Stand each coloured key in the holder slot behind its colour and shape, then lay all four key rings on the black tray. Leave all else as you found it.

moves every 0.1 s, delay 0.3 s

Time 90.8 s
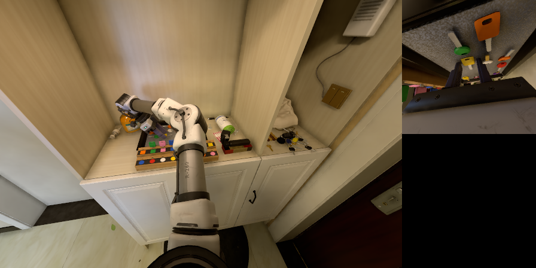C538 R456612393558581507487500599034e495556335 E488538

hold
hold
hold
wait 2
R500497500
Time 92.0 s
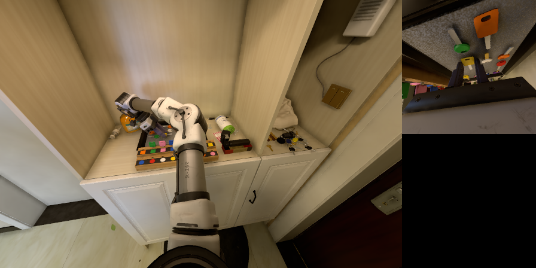C538 R456610393556582508489498599026e497554335 E488538

R515491496510510514500
R517491495510511514500
R519491495510511514500
R521492494510511514500e547495486
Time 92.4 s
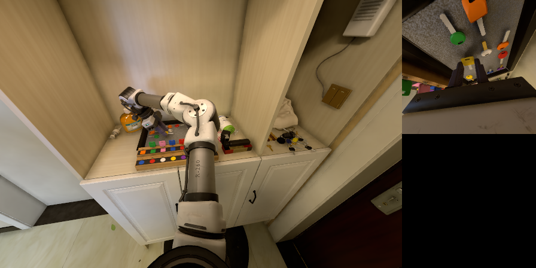C538 R460607392544589512503485599026e510549333 E488538

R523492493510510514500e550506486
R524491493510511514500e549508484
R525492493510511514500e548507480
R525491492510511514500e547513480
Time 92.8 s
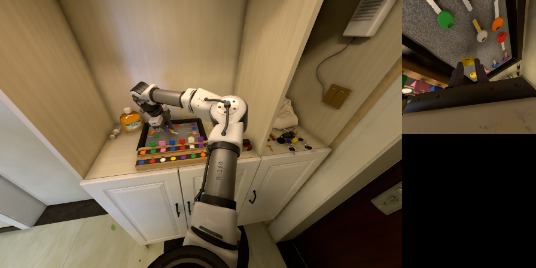C538 R468604390528594520522473594026e530548327 E488538

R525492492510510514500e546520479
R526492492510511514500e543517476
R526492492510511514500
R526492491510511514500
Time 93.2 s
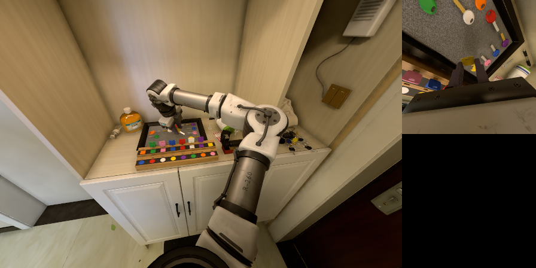C538 R478600386513594531542466584027e549553319 E488538

R525493492510510514500
R525493492510510514500
R525494492510511514500
R524494491510511514500
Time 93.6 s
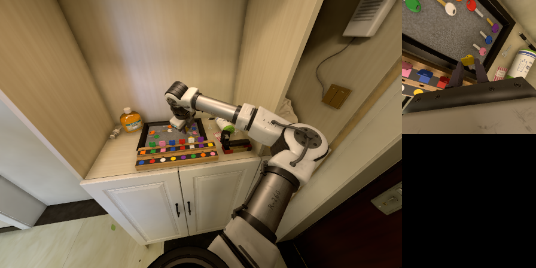C538 R490596383498589545563466570026e565558307 E488538

R523495491510511513500
R523496491511511513500
R522496491511511514500
R520497491510510514500
